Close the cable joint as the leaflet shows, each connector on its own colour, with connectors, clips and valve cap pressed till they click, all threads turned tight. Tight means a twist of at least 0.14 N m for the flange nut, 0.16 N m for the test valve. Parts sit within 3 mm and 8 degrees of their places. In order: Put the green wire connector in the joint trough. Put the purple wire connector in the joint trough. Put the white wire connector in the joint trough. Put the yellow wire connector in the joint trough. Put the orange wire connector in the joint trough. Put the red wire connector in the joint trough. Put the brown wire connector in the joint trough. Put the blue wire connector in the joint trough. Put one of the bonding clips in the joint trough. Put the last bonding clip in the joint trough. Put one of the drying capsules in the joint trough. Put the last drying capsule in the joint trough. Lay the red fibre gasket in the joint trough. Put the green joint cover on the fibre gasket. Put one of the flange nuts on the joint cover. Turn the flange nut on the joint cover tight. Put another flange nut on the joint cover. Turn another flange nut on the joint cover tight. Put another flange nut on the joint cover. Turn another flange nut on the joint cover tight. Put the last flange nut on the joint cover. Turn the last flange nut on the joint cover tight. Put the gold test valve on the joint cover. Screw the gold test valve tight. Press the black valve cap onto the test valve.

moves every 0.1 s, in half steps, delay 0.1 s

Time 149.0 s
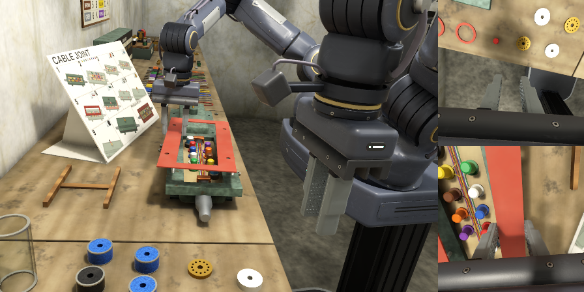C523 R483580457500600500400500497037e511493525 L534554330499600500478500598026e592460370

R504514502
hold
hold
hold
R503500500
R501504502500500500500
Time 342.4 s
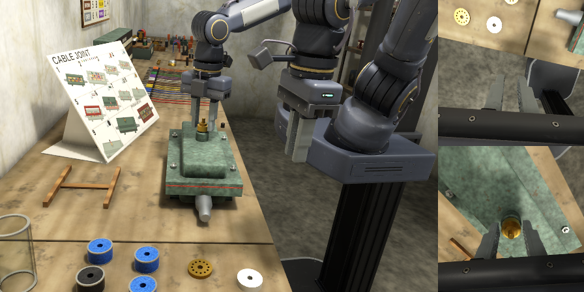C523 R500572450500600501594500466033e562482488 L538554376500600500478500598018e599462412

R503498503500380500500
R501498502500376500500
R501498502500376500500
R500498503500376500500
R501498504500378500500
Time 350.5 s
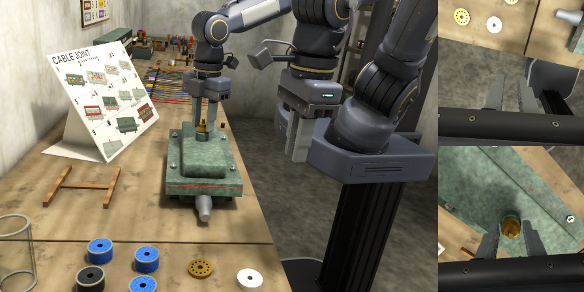C523 R500572450500600500585500447033e563483486 L538554376500600500478500598018e599462412

R501498502500378500500
R503498503500378500500
R501498504500378500500
R503498503500380500500
R501498502500378500500
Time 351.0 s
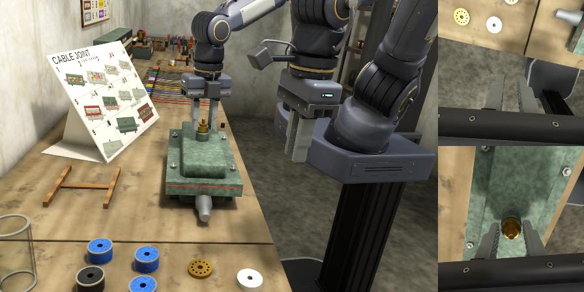C523 R500572450500600500586500552033e556479494 L538554376500600500478500598018e599461412

R501498502500380500500
R501498502499380498500
R503498503499376498500e471498525
R501498504500378500500
R503500503500378500500
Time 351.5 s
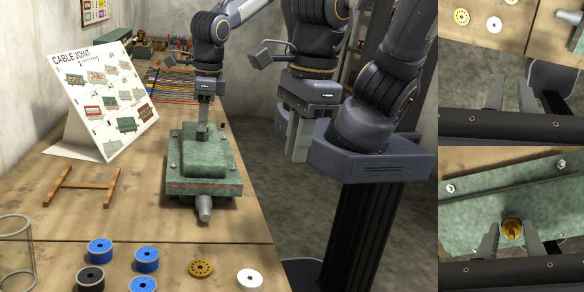C523 R500572450500600500492500600033e548477501 L538554376500600500478500598018e599462412

R501498502500378500500
R501498502500378500500
R503498503500378500500
R503498503500378500500
R503500503500380500500
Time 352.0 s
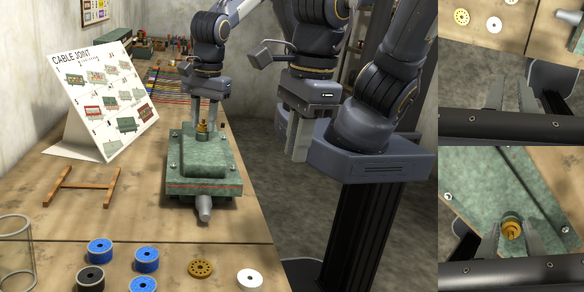C523 R500572450500600500407500536033e540477508 L538554376500600500478500598018e599462412

R501498502500378500500
R501498502500378500500
R501498502500380500500
R503500503500378500500
R501500504499376498500e475512516
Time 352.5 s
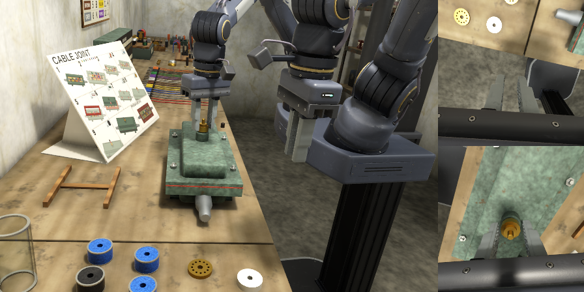C523 R500572450500600501425500434033e532480513 L538554376500600500478500598018e599462412

R501500504499378498500
R501498502500376500500
R501498502500378500500
R501498502498386501500
R503500503498418501500
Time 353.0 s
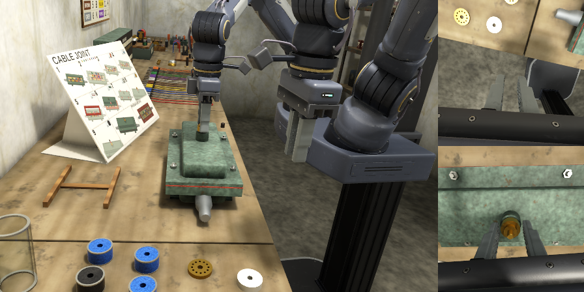C523 R500572450500600501527501404033e525483518 L538554376500600500478500598018e599461412

R503500503500456500490
R503498503500482500500
hold
R501498502
hold
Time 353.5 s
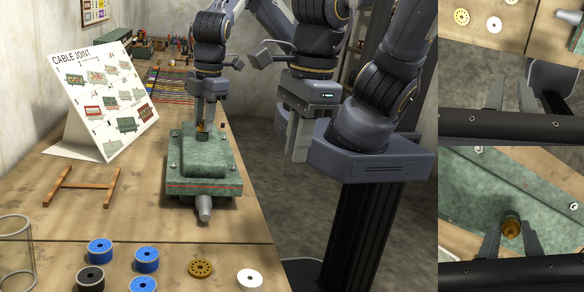C523 R500572450500600500563500422027e523485520 L538554376500600500478500598018e599461412

hold
R501498502500500500495
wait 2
R501498502500546500500
R501498502500594500500
R501498502500614500500
R501498502500614500500
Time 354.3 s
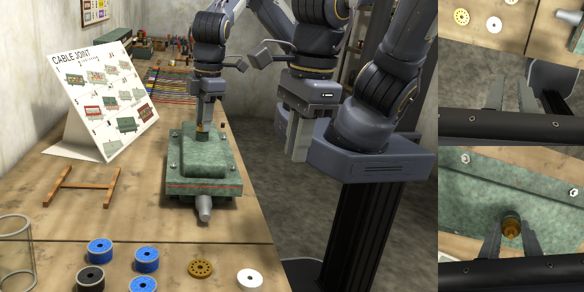C523 R500572450500600501534500406027e525484518 L538554376500600500478500598018e599461412

R501498502500616500500
R501498502500614500500
R501498502500616500500
R501498502501618502500
R501498502501614502500
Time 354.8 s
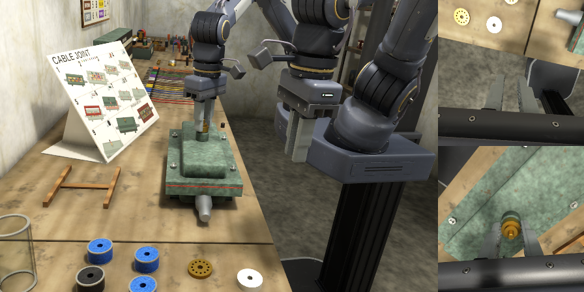C523 R500572450501600500436500424027e531480514 L538554376500600500478500598018e599461412

R501498502500614500500
R501498502500616500500
R501498502500616500500
R501498502500616500500e532494473
R501498502500616500500
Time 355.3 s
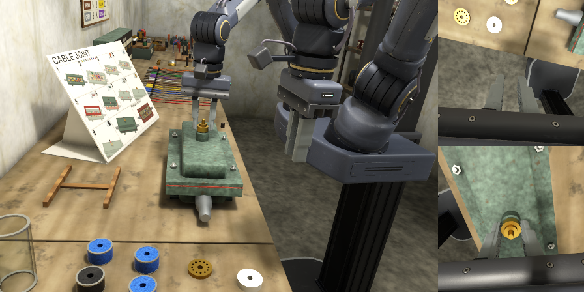C523 R500572450501600500402501517027e538478509 L538554376500600500478500598018e599461412

R501498502500616500500
R501498502500614500500
R501498502500616500500
R501498502501614502500
R501498502501614502500
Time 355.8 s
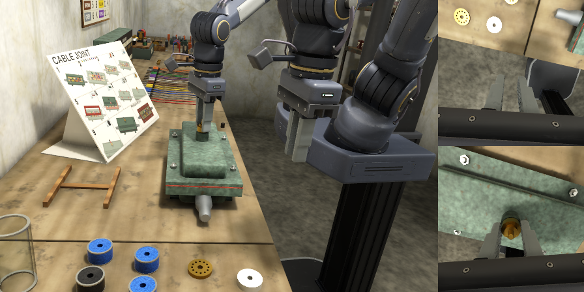C523 R500572450501600500466500594027e546477503 L538554376500600500478500598018e599461412

R501498502500616500500
R501498502500616500500
R500498503501614502500
R500498503501616502500e534514469
R500498503500616500500
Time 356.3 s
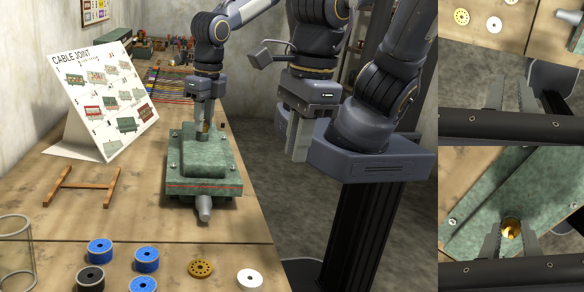C523 R500572450500600500564500577027e553478496 L538554376500600500478500598018e599461412

R500498503500614500500
R500498503501616502500
R500498503501616502500
R500498503500616500500
R500498503498614501500
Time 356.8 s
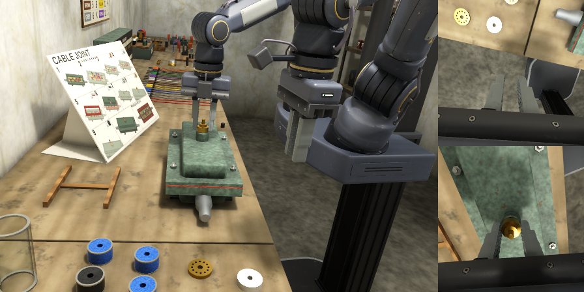C523 R500572450500600500598500482027e561482489 L538554376500600500478500598018e599462412

R500498503501608502510
R500498503501568502506
R500498503500528500500
hold
hold
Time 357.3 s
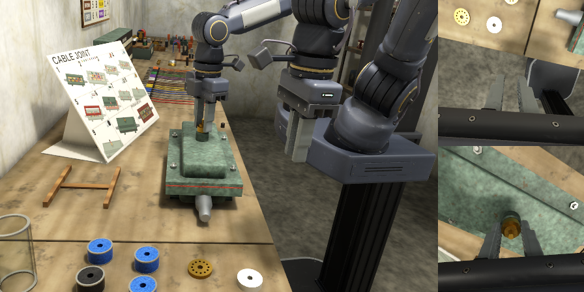C523 R500572450501600500561500421027e565485485 L538554376500600500478500598018e599462412

hold
R503500503
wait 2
R503498503500450500500e495496504
R503498503498402501500
R500498503498378501500
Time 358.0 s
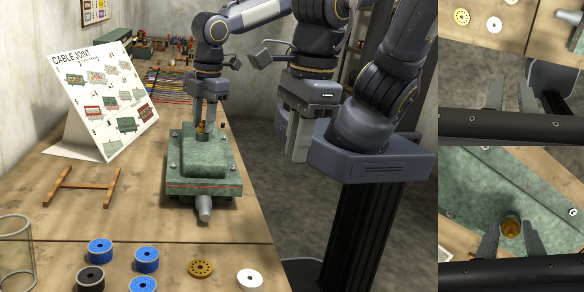C523 R500572450500600500577500437033e564485485 L538554376500600500478500598018e599462412

R500498503500376500500
R501498502500378500500
R503498503500376500500
R503498503500378500500
R503498503500378500500
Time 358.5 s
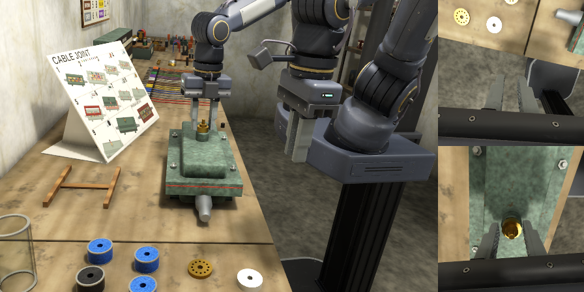C523 R500572450500600500591500541033e557480492 L538554376500600500478500598018e599462412

R501498502500378500500
R501498502500378500500
R501498502500378500500e471496522
R503500503500378500500
R503500503500376500500
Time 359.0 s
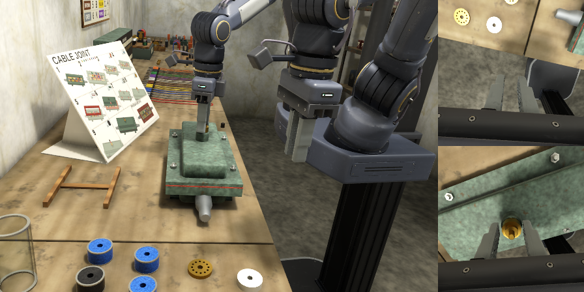C523 R500572450500600500504500600033e550477499 L538554376500600500478500598018e599461412

R503498503500376500500
R500498503500380500500
R501498502500380500500
R501498502500378500500
R503498503500378500500
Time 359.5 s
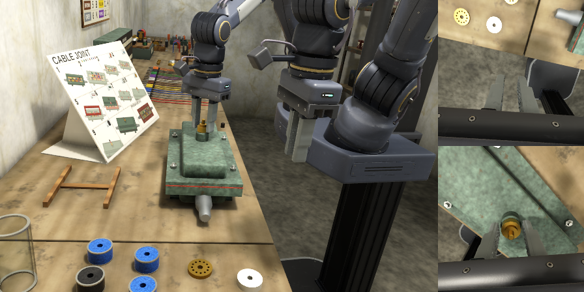C523 R500572450500600500413500549033e541477506 L538554376500600500478500598018e599461412

R501500504500376500500
R503500503500380500500e475510516
R501498502500376500500
R501498502500378500500
R501498504500380500500
